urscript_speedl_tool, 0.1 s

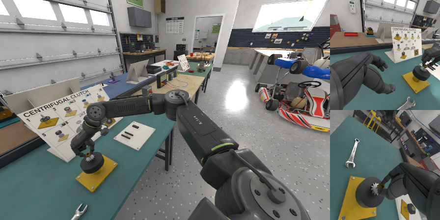R -324 404 286, -2 100 -1, -83 -2 -55, 5, tips 13 26 104, 14 50 105, 5 37 57, -8 33 51, -17 32 46. L -423 342 43, 41 67 62, 83 0 -55, 46, tips 13 -10 105, 20 -68 105, 5 -69 106, -8 -33 55, -18 -33 50. Base. Camera 544, 0 54 84, 100 0 0

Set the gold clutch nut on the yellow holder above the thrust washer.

speedl(in_tool([-0.004, -0.002, 0.021, 0.00, 0.00, 0.00]), a=5) # right
rq_move(255) # right
set_thumb([0.000, 0.000, 0.000]) # right
set_index([0.000, 0.000, 0.000]) # right
set_middle([0.000, 0.000, 0.000]) # right
set_ring([0.000, 0.000, 0.000]) # right
set_little([0.000, 0.000, 0.000]) # right
speedl(in_tool([0.000, 0.000, 0.000, 0.00, 0.00, 0.00]), a=5) # left
rq_move(110) # left
set_thumb([0.000, 0.000, 0.000]) # left
set_index([0.000, 0.000, 0.000]) # left
set_middle([0.000, 0.000, 0.000]) # left
set_ring([0.000, 0.000, 0.000]) # left
set_little([0.000, 0.000, 0.000]) # left
set_base([0.000, 0.000, 0.00])
